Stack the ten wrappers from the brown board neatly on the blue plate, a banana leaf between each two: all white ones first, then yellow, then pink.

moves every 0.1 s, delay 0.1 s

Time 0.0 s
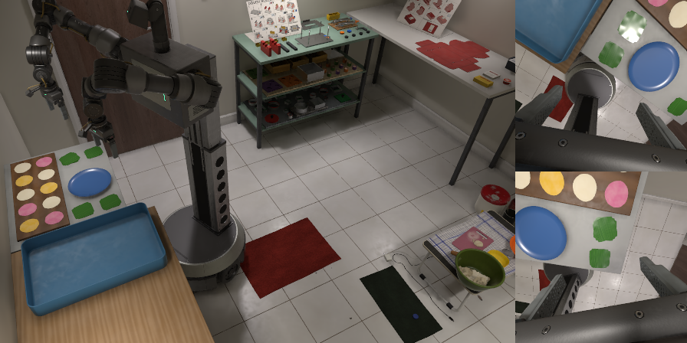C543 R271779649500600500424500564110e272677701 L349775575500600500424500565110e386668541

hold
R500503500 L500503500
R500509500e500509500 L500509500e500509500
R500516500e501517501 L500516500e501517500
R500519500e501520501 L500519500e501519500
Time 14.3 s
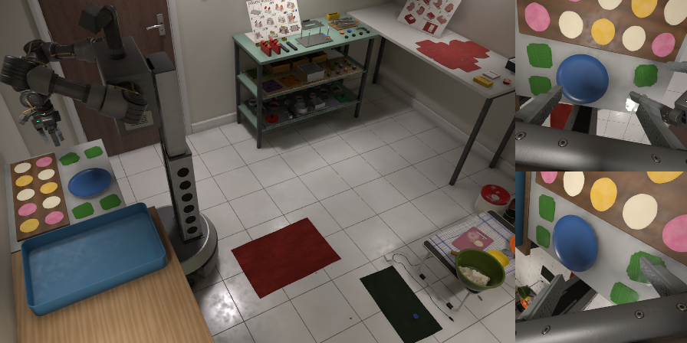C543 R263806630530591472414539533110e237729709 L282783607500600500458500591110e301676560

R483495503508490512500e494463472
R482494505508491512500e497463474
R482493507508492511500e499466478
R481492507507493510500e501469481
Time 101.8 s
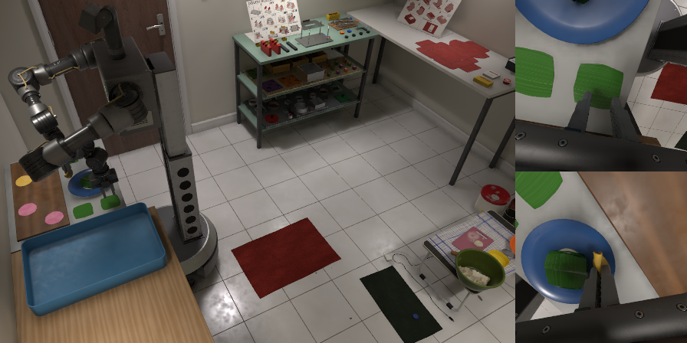C543 R288827598500600500400500496004e252732640 L337837572500600500590500544029e310745521

R539504509501517500500e515501480
R530503507501517500500e514502483
R522502505500516500500e509505490
R511501503500510500500e504504496
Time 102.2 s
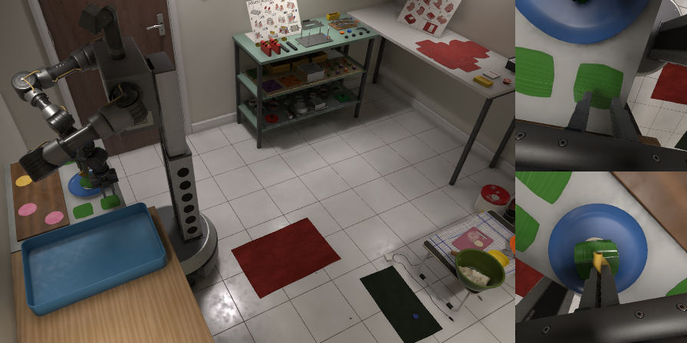C543 R304828602500600500403500524004e258734632 L337837572500600500590500544029e310745521

hold
hold
hold
R500511500 L500508500
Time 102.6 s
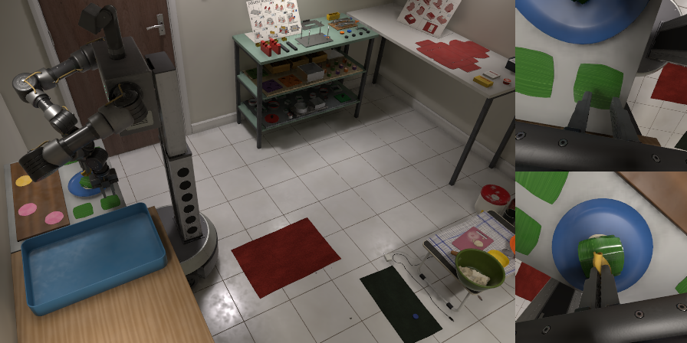C543 R305828602500600500404500527004e259734632 L337837572500600500590500544029e310745521

R500521500 L500516500
R500525500 L500518500
R500522500 L500516501e512518496
R500518500 L500513501e513517495
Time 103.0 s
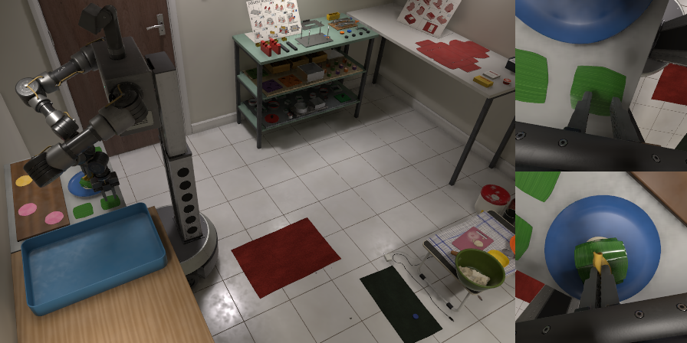C543 R305838602500600500404500526004e260742632 L337844572500600500590500544029e314752519

R500514500500500500510 L500510500e512514495
R500510500499500500508 L501507500e509510496
R500508500 L501505500500500500500e505507499
Le502503500
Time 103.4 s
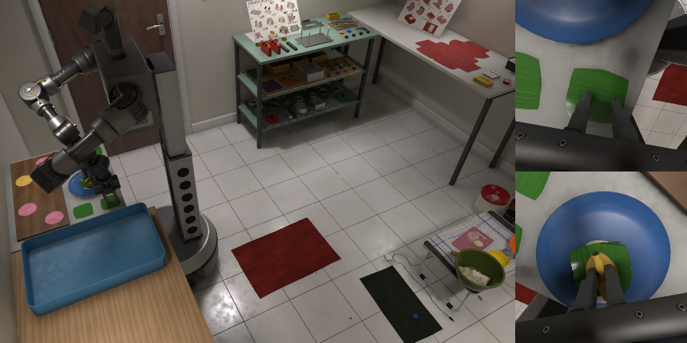C543 R305842602500600500404500526012e261745633 L337847572500600500590500544029e317756517

L499502500
hold
R500502500
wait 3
R500502500501500500536 L500502500500500500490
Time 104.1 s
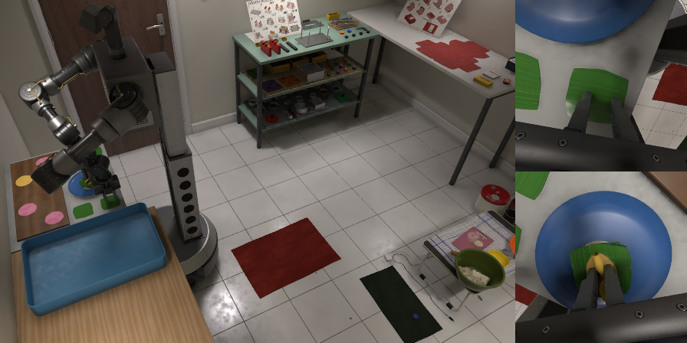C543 R305842602500600499404500526012e261745633 L337847572500600500590500544029e318757517

R500503500 L500502499500500500490
L500502499500500500490
L500502499500500500490
L500502499500500500491
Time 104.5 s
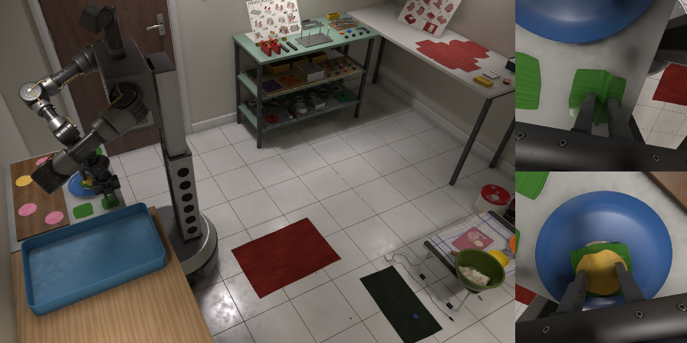C543 R305842602500600500404500526047e261745633 L337847572500600500590500544019e318757517

L500502499500500500491
L500502500500500500495
L500502500500500500495
hold
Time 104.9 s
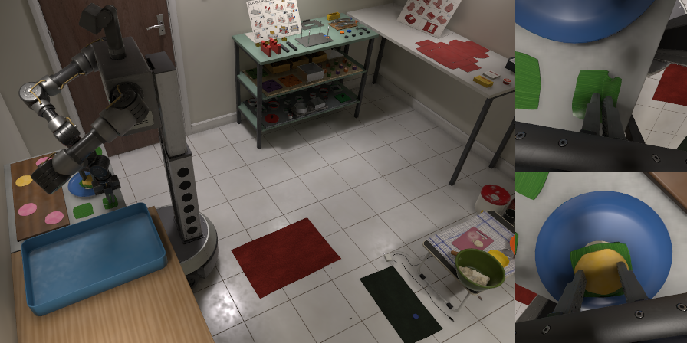C543 R305843602500600500404500526047e261745633 L337847572500600500590500544003e318757517

hold
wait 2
R495493501 L499495499
R488484501 L498488500500499499500
R475480500 L497479502501495497500
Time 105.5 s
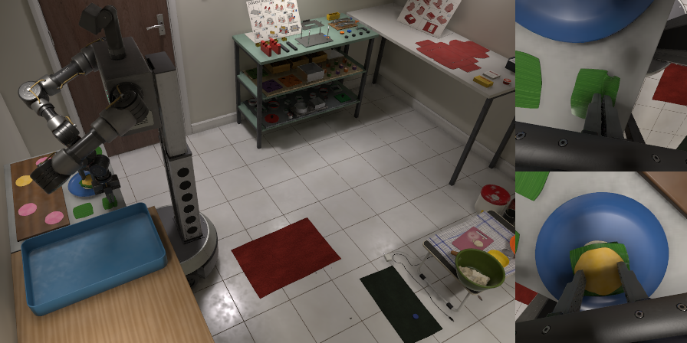C543 R303840602500600500404500526048e260745633 L337846572500600500590500545003e317756517

R464481500e480477518 L495474505503491495500
R455484501e478477523 L490473507504488494500
R451489501e479481525 L485475510504487494500
R448494500e482486524 L480478512504487494500
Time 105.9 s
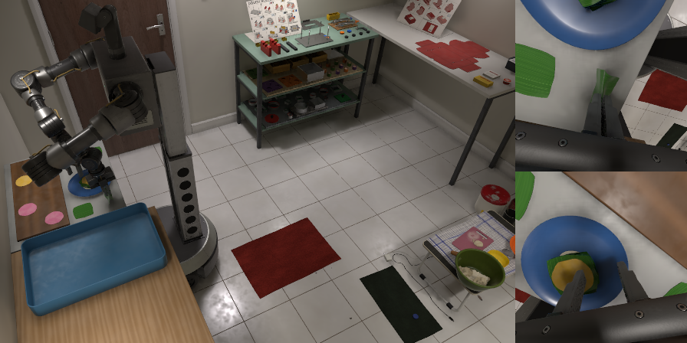C543 R288833602500600500404500526048e253736640 L334835574507600505582492557003e314746516

R449497500e485490523 L477483513504488494500
R448498500e488492520 L474487515505488495500
R449500500e491493516 L473491516505488495500
R449501501e493494512 L473494516506488495500
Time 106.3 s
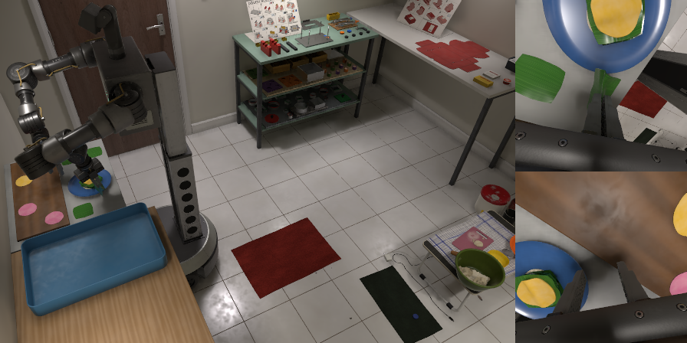C543 R265832602500600500404500526048e246731649 L324828580513598513570482569003e312737515

R449502500 L472496516506488495500
R449502500 L472499516506487496500
R449503500 L471500516506487496500
R452504501 L473501516506488497500
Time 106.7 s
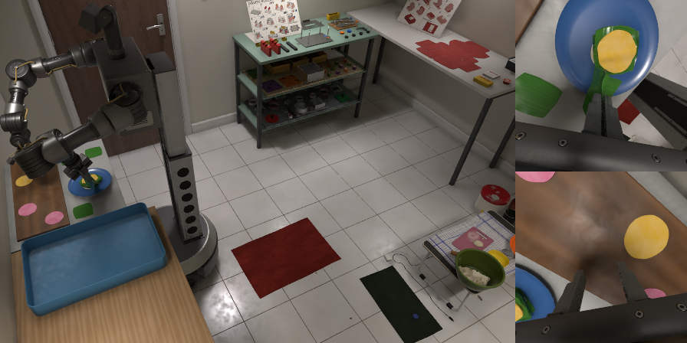C543 R243832603500600500404500526048e244729653 L312827587517596524554471579003e311736516

R457504501 L476502515506488497500
R466503500 L481502512507488497500
R477502499 L487501508506488498500
R489501499 L494501504504492499500
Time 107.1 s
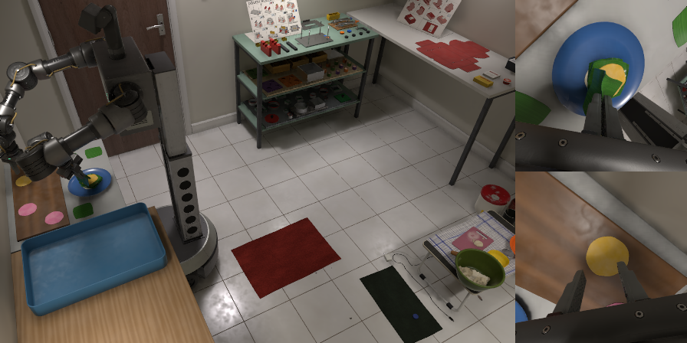C543 R227834603500600500404500526048e245732652 L302828593516592536538461584003e312740516

R496500500
hold
hold
hold
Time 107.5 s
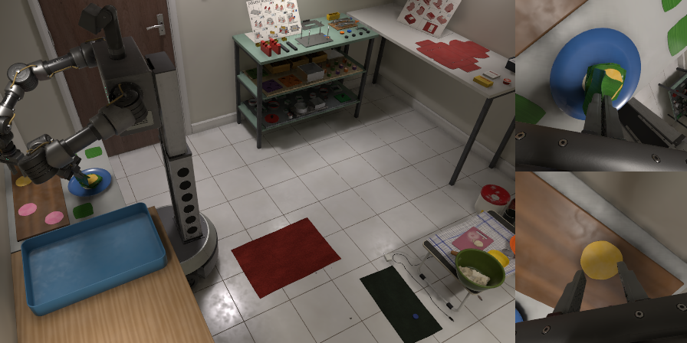C543 R225834603500600500404500526048e246732651 L301828594515591539533459585003e313742515

hold
hold
R501504500 L504510509496500502500e490503514
R500509501 L507520518492500503500
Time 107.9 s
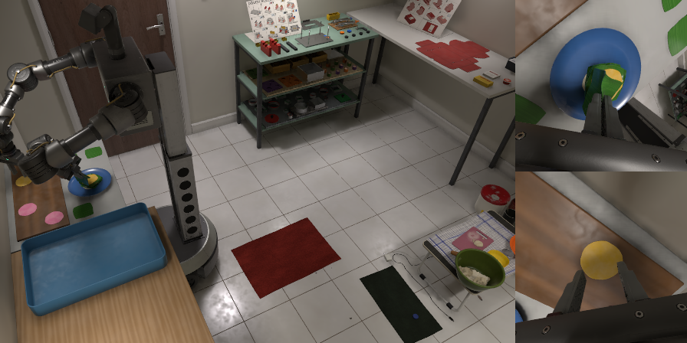C543 R225834603500600500404500526048e246732651 L301828594515591538533459585003e314742515

R499513501 L508522523494500502500
R499514501 L507519521496500501500
R500513499 L506515514494500502500
R501512499 L504512507489500504500
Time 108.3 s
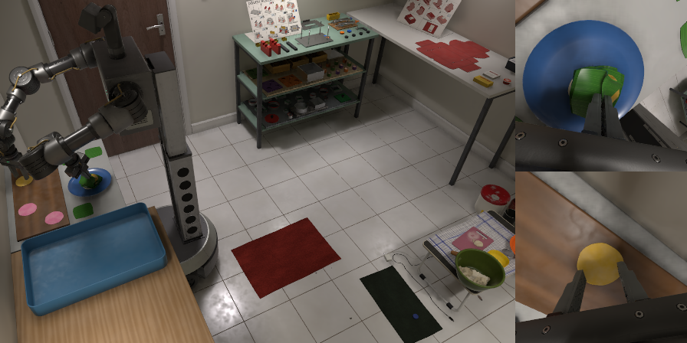C543 R224840603500600500404500526048e247736650 L305837603512595530535468588003e308747525

R501508500 L501509502487500505500
R500506501 L500508500486500506500
R500506501 L500508499485500506500
R500505500 L500507499486500506500
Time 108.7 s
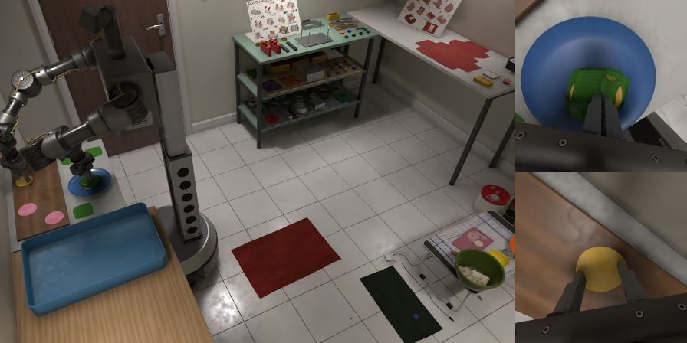C543 R225844603500600500404500527048e248740649 L305842603503600508536491593003e300748542

R500503499 L499504499491500504500
R500502499500500500497
R500502499500500500496 L500502499499500500500
R500501499500500500490
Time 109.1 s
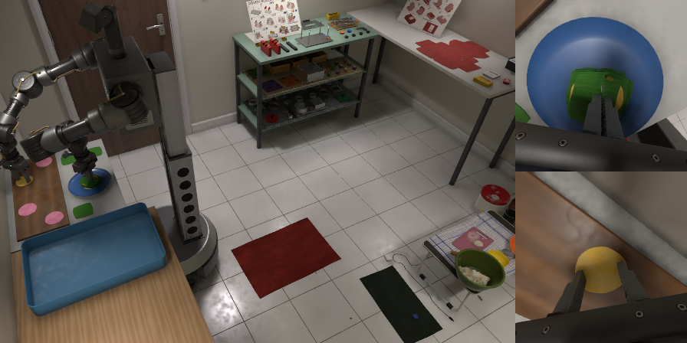C543 R225844603500600500404500526047e249740648 L305842603500600500537500593003e297748549

R499501500500500500503
hold
hold
hold
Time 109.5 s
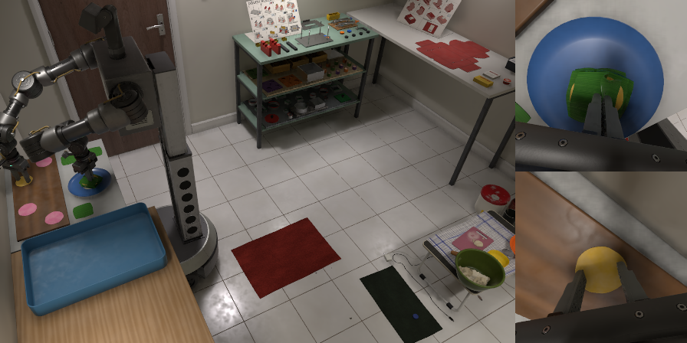C543 R225844603500600500404500526047e249740648 L305842603500600500537500593003e297748549

R500502500500500500490 L499502499500500499525
R501502501500500500490e499497500 L499503499
R501502501500500500490 L500503499500500500500
R500502501500500500490
R499502500500500500490
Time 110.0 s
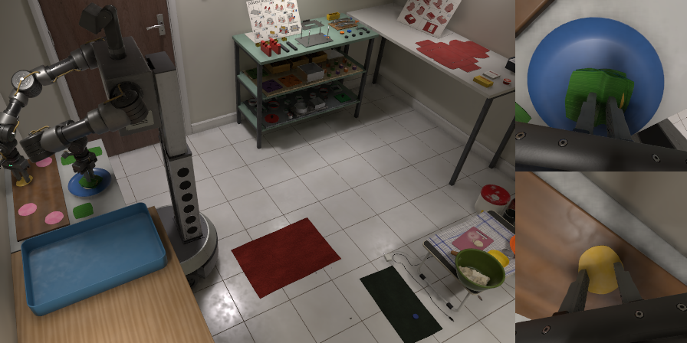C543 R225844603500600500403500526037e248739648 L305842603500600500537500593024e297748549

R499502500500500500490
R500502500500500500490
R500502500500500500490
R500502500500500500491
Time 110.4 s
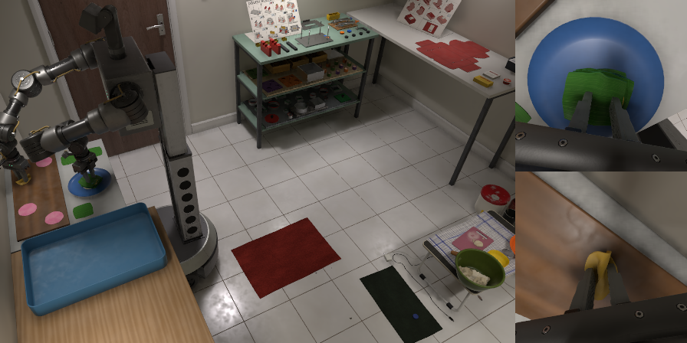C543 R225844603500600500403500526016e248739649 L305842603499600500537501593027e297748549

R500502500500501500492
hold
R500502500500500500495
R500500500 L500502499
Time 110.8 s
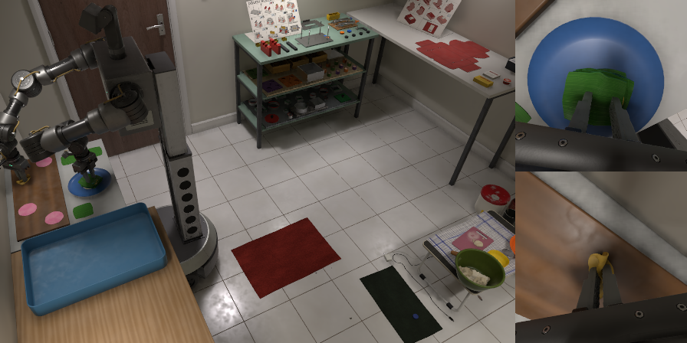C543 R225844603500600500404500527007e248739649 L305842603499600500537501593027e297748549

R502492500 L500495497
R505482500 L501487494500501499500
R514474500 L502481485500507499500e499480484
R525471500 L504480474500513500500e503477474
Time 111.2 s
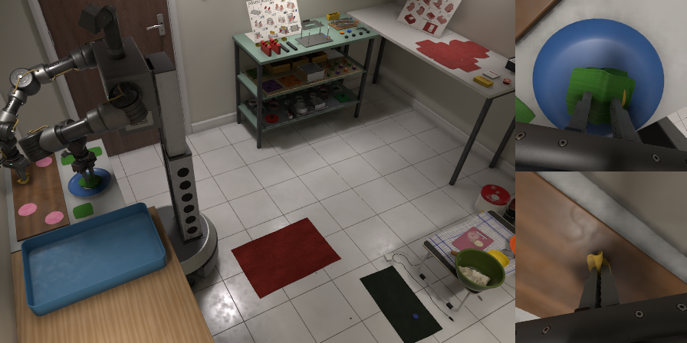C543 R226839603500600500404500527003e246734652 L305839602500600500538500592028e297744546

R536473500 L505486465500516500500e509482465
R542480499 L506494461501516500500e515489461
R545486499501500499500 L505500458500516500500
R546489499 L505502458500516500500
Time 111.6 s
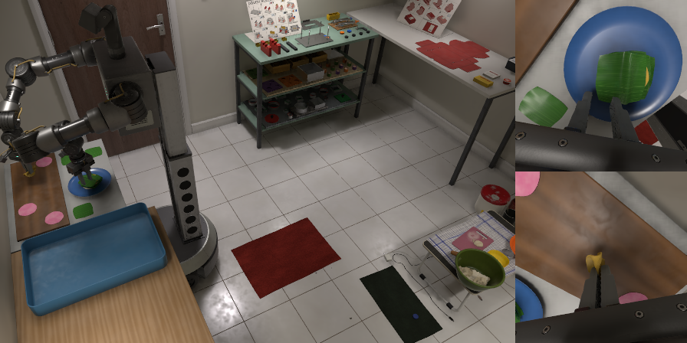C543 R240830603499600499404499527003e243728655 L307834589500600500556500583028e300738535

R547493499e503496493 L505504459500516500500
R548495500e505498489 L505505460500516500500
R548497500e506501488 L505506462500517500500
R548498500 L505506465500517500500
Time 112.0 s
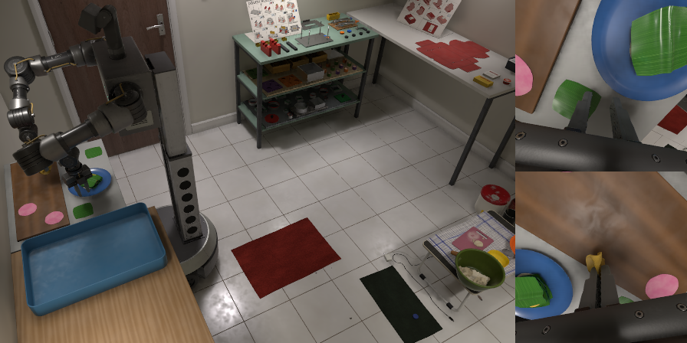C543 R259826603500600500404500527003e244726653 L309835571500600500574500567028e310737518

R547500500 L503505473500516500500
R547501500 L502502482500515500500
R547502500 L502501490499510500500
R547502500e517508475
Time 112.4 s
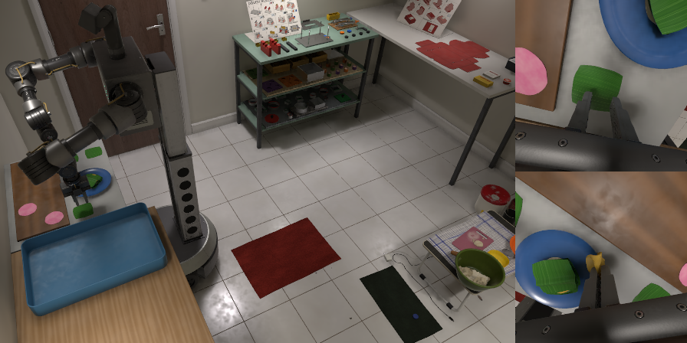C543 R282826602500600500404500527003e250730643 L310837558500600500589500546028e319736507

R545503500e518507475
R541503500e519508476
R531503500e515507482
R521502500
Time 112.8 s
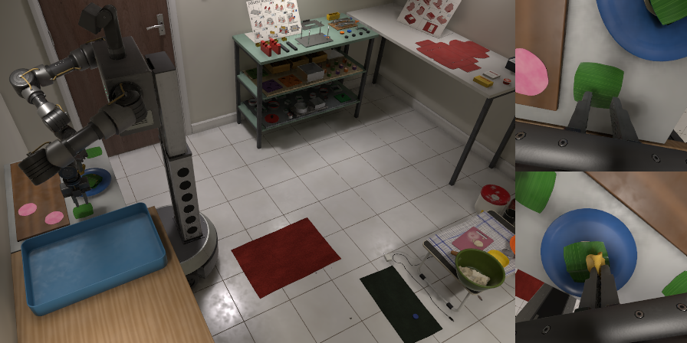C543 R299827602500600500404500527003e256732635 L311837558500600500589500545028e319736507

R511501500
hold
hold
hold
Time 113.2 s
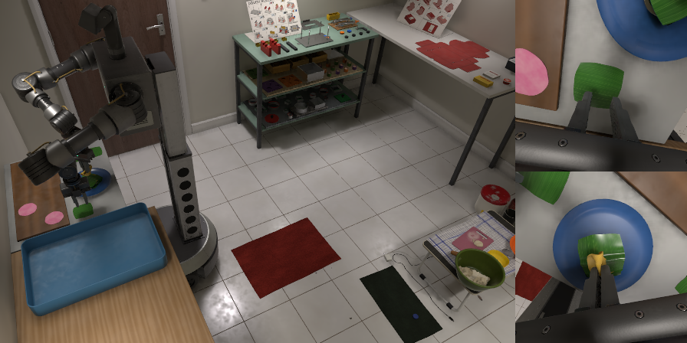C543 R305828602500600500404500527003e259733632 L311837558500600500589500545028e319736507

R500510500 L500508500
R500520501 L499516501
R500525501 L499518501500499500500
R500523500 L499516500e500510503
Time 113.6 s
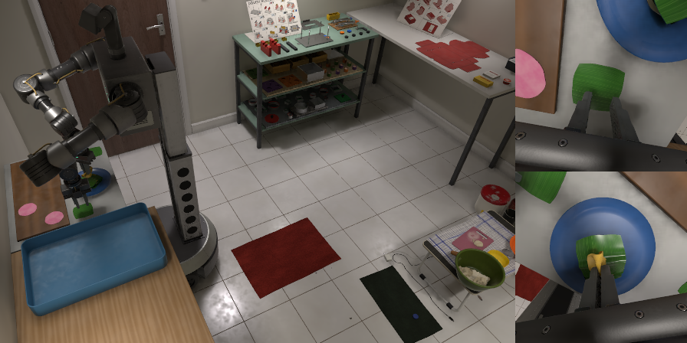C543 R305832602500600500404500527003e259737632 L310840558500600500589500545028e319738507

R500518500 L500513500
R501513500500500500510 L501510501
R500510500500500500508 L501507500
R500508500 L500505500
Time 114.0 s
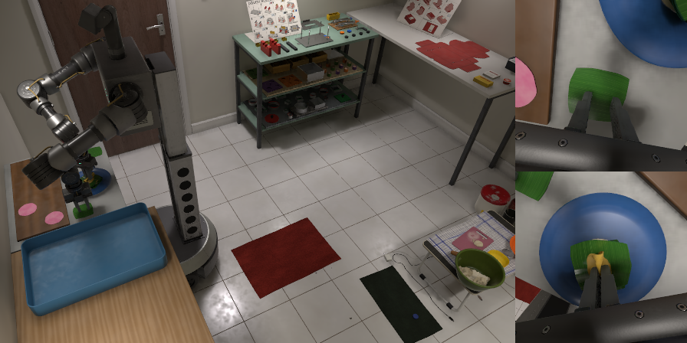C543 R305840602500600500404500527003e261744633 L310847559500600500589500546028e320743509

L500503500
hold
R499502500
hold
hold
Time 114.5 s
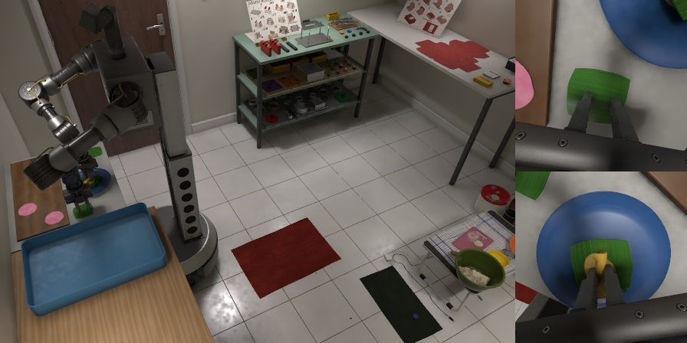C543 R305842602500600500404500526011e261745633 L310847559500600500589500545028e320743509

hold
R500502500500500500536 L500502499500499500490
L500502499500499500490
L500502499500500500490
L500502499500500500490
R499503500 L500502499500500500491
